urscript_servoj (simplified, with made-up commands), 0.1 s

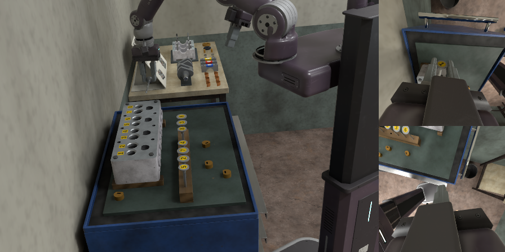R joints -43 22 16 104 39 26 -78, 345 160 272, 2 40 -92, 100 -4 0, 0. L joints 29 57 -2 83 -1 42 -62, 492 428 165, -1 1 -100, -56 -83 0, 27. Torso joints 955. Base. Camera -854 950 736, 78 -39 -48, -48 -87 -8
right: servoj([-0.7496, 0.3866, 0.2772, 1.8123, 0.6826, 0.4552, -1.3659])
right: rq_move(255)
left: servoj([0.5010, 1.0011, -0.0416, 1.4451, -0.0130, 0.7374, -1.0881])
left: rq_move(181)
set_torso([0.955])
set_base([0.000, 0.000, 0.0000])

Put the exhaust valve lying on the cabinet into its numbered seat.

right: servoj([-0.7508, 0.3835, 0.2781, 1.8155, 0.6839, 0.4543, -1.3667])
left: servoj([0.4953, 1.1404, -0.0340, 1.3190, -0.0149, 0.7064, -1.0197])
left: rq_move(255)
